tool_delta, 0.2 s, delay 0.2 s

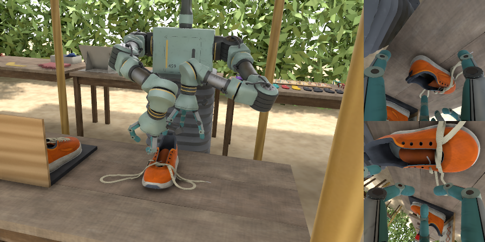R -107 408 952, -25 87 42, -63 18 -76, 43, tips 0 -30 134, 25 14 135, -26 15 135. L 23 407 1095, -8 100 -5, 89 5 -45, 142, tips 0 82 147, 72 -41 147, -71 -41 146. Base. Camera 535, 1 32 95, 100 -5 0

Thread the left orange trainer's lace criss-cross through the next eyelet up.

R500500500500500500582t500457512i538522511m462522511 L500500500t500500500i500499500m500500500 B500500500
